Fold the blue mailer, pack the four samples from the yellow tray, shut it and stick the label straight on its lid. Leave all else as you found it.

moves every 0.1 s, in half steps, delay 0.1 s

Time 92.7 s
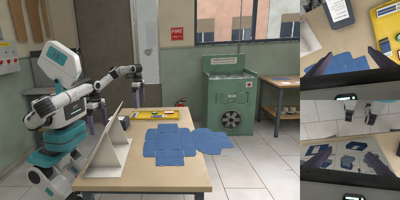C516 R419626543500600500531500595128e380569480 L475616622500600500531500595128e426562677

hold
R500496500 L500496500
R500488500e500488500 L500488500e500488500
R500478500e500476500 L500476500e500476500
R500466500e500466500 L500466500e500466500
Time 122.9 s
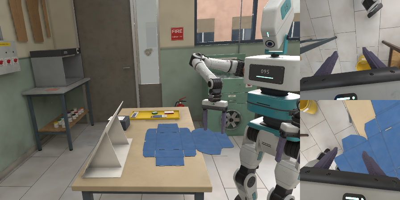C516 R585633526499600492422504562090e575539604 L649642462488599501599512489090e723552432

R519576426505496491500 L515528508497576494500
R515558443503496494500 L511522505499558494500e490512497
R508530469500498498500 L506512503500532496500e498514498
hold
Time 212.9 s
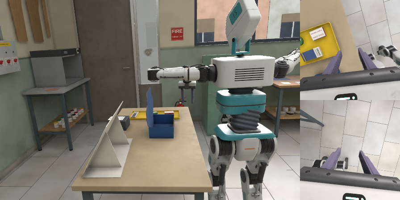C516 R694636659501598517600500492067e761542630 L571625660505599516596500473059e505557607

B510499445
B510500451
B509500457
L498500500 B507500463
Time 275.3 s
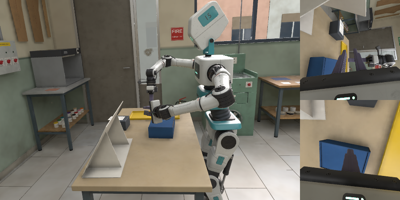C516 R498625620497598480516521597000e531546699 L487609575457522588490402520025e581569485

B483501455
B482500449
B480501444
R500500502 B478501440
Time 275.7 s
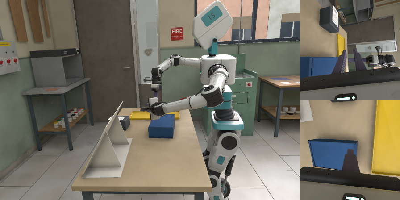C516 R507625636494598480530521593000e550546708 L490609593470522593493402521025e570569489

L500500500 B476502436
B475502432
B474502428
L500500500502500500500 B473501424
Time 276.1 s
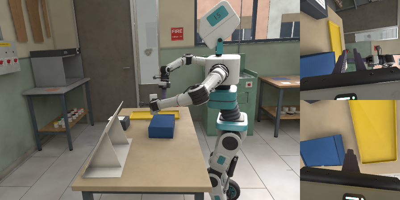C516 R522625655490598482547521586000e579546717 L497609616489522597498402522025e556569499

B471502422
B470502420
B470502418
B470502416
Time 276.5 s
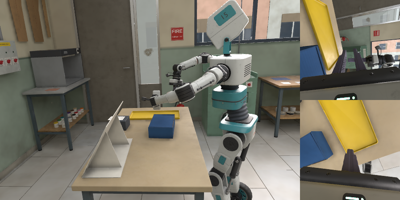C516 R547625674486598485567521572000e616546721 L513609642513521597503402521025e542569514

B469503415
B469503415
B469503416
R500500500 L500500500 B470502417
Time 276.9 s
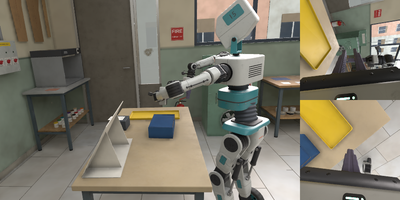C516 R576625687483598489583521552000e655546715 L536609665538521590508402519025e531569534

B470502417
B470502418
B471502421
B472502424
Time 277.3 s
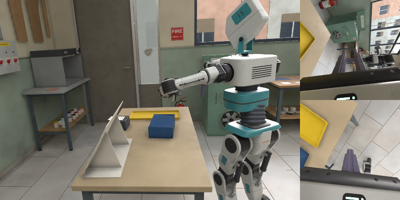C516 R608625693480598493593521530000e691546700 L563609681559521578513402517025e525569556

B473502426
B474502429
B476502434
B478501438
